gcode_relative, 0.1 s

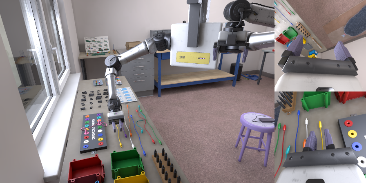R 549 -289 62, 66 60 -45, 67 -74 -1, 26. L 429 221 482, 0 0 -100, 0 100 0, 94. Base. Camera 1225 250 634, -80 -47 -37, -49 87 -4

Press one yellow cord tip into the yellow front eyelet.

T1 G91 G1 X13.9 Y14.0 Z-5.0
